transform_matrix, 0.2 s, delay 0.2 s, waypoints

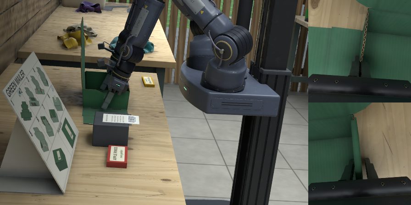R 473 -186 21, 42 -2 -91, -4 -100 1, 26. L 475 61 18, 39 -1 -92, 0 -100 1, 3. Base. Camera 566 1884 637, -14 -94 -31, -99 12 9
right matrix: 0.908 -0.039 0.416 0.473 -0.033 -0.999 -0.022 -0.186 0.417 0.006 -0.909 0.021; gripper: 0.026
left matrix: 0.922 -0.002 0.388 0.475 0.001 -1.000 -0.005 0.061 0.388 0.005 -0.922 0.018; gripper: 0.003
base: 0.000 0.000 0.000

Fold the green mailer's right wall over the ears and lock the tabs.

right matrix: 0.896 -0.065 0.439 0.473 -0.017 -0.993 -0.113 -0.191 0.443 0.094 -0.891 0.009
left matrix: 0.920 0.000 0.392 0.474 0.001 -1.000 -0.003 0.063 0.392 0.003 -0.920 0.010; gripper: 0.000
base: 0.000 -0.001 0.000
